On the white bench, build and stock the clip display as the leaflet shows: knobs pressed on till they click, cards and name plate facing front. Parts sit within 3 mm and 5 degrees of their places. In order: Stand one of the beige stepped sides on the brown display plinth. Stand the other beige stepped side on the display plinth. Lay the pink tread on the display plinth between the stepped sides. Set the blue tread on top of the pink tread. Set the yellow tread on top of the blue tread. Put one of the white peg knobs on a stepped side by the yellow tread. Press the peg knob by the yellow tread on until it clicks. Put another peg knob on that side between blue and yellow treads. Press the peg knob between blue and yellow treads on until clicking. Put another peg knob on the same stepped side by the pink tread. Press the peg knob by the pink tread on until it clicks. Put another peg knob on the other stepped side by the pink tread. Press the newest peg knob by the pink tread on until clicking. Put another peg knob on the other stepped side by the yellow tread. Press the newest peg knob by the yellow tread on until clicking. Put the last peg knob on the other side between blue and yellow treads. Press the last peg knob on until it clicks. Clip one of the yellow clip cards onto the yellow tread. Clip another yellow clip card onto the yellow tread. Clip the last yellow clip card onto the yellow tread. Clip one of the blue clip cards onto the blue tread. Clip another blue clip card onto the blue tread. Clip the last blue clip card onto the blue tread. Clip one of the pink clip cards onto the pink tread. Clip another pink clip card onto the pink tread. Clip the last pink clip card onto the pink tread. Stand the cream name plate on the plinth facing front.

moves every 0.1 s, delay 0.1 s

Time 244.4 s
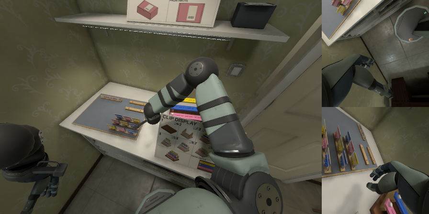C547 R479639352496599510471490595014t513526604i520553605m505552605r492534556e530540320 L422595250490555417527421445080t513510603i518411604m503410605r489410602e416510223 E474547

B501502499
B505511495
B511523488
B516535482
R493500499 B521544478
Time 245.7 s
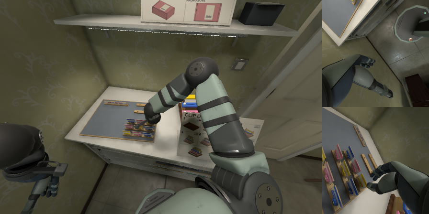C547 R480639352496599510471490595014t513526604i520553605m505552605r492534556e532540319 L422595250490555417527421445080t513510603i518411604m503410605r489410602e418510223 E474547

hold
hold
hold
hold
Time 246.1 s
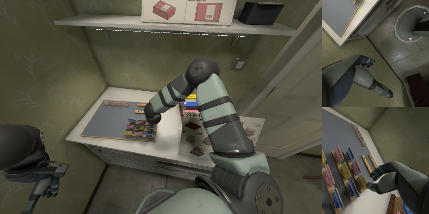C547 R480638352495599510471489595014t513526604i520553605m505552605r492534556e530540320 L422594250490555417527421445080t513510603i518411604m503410605r489410602e416510223 E474547

hold
hold
hold
hold
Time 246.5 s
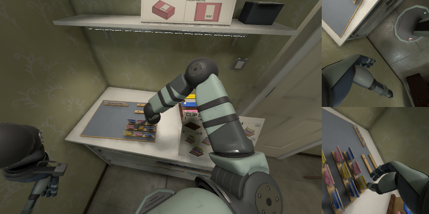C547 R480639352496599510470490595014t513526604i520553605m505552605r492534556e531540320 L422595250490555417527421445080t513510603i518411604m503410605r489410602e417510223 E474547

hold
R489505496502504499500
R474512492503507498500
R461518488505510497500
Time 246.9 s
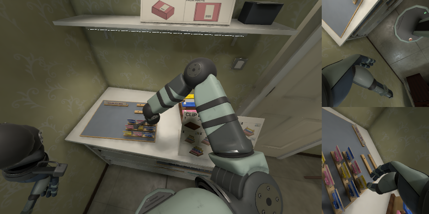C547 R475640351497599511474488596014t513526604i520553605m505552605r492534556e520543318 L421594250490555417527421445080t513510603i518411604m503410605r489410602e416510223 E474547

R454520485506513497500
R452516483505515498500
R454508484502515501500
R463500487498514505500
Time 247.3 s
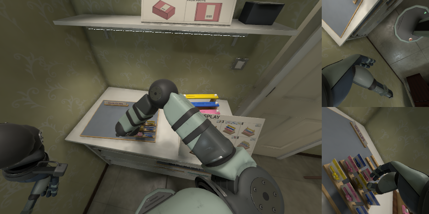C547 R457648345504598517494483598014t513526604i520553605m505552605r492534556e496557307 L422595250490555417527421445080t513510603i518411604m503410605r489410602e417510223 E474547

R473497491495512507500
R486505496
R496513499
R500510500500500501500
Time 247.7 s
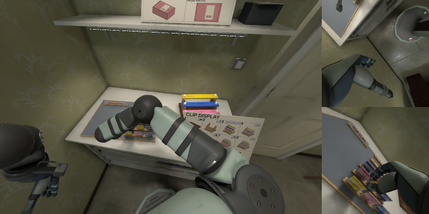C547 R446650342500599512508488599014t513526604i520553605m505552605r492534556e490563303 L422595250490555417527421445080t513510603i518411604m503410605r489410602e417510224 E474547

hold
R502499499500500500500
hold
hold
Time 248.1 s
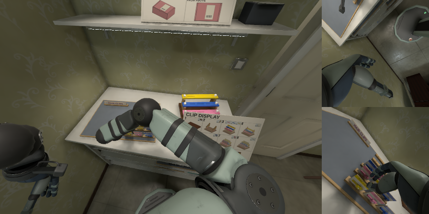C547 R446652342499599512508488599014t513526604i520553605m505552605r492534556e490564303 L422595250490555417527421445080t513510603i518411604m503410605r489410602e417510223 E474547

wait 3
R502499500
hold
hold
R497508501499501500500
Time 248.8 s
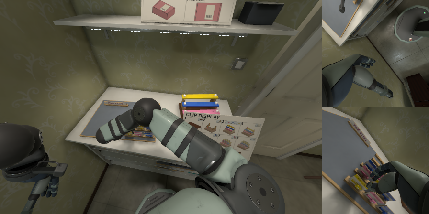C547 R446652342499599512508488599014t513526604i520553605m505552605r492534556e490564303 L422595250490555417527421445080t513510603i518411604m503410605r489410602e417510223 E474547

R494516501498502500500e495523498
R496518500e496526500
R499516500e498520500
R502509499
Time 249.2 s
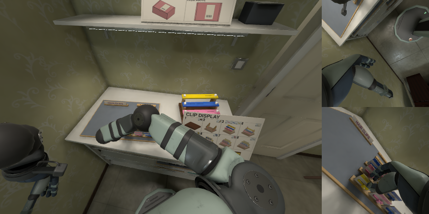C547 R444659343500599510510490599014t513526604i520553605m505552605r492534556e489572302 L422594250490555417527421445080t513510603i518411604m503410605r489410602e417510223 E474547

R502502499
hold
hold
hold
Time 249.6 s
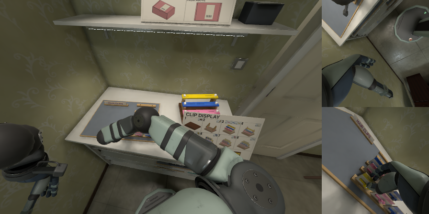C547 R444660343500599510510490599014t513526604i520553605m505552605r492534556e489573303 L422594250490555417527421445080t513510603i518411604m503410605r489410602e417510223 E474547

Rt500501500i500499500m500499500
Rt500504500i500496500m500495500
hold
R502499499t500504500i500496500m500495500
Rt500504500i500496500m500495500
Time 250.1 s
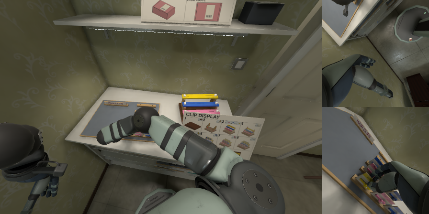C547 R444660343500599510510490599006t513529604i520549605m505548605r492534556e489573302 L422594250490555417527421445080t513510603i518411604m503410605r489410602e417510223 E474547

Rt500504500i500496500m500495500
Rt500504500i500495500m500495500
Rt500501500i500495500m500499500
Rt500503499i500499500m500498499r500500499
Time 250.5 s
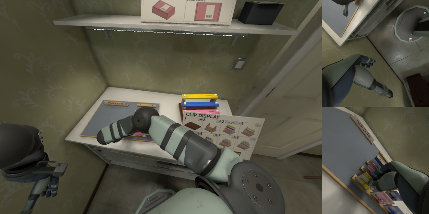C547 R444660343500599511510490599000t513531605i520544606m505544606r492534556e489573303 L422594250490555417527421445080t513510603i518411604m503410605r489410602e417510223 E474547

Rt501508497i499499499m499497498r500500498
Rt501510496i499499498r500500497
Rt501510497i499497498m499495498
Rt501508498i499496499r500500498
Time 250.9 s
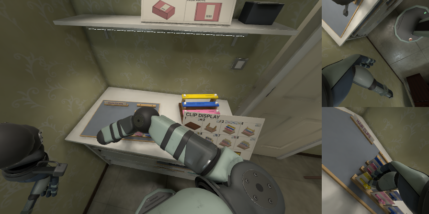C547 R444660343500599510510490599000t513534604i520545605m505544606r492534553e489573302 L422594250490555417527421445080t513510603i518411604m503410605r489410602e417510223 E474547

Ri499496499m500494497r500500498
Rr500500498
hold
R502498500r500500498
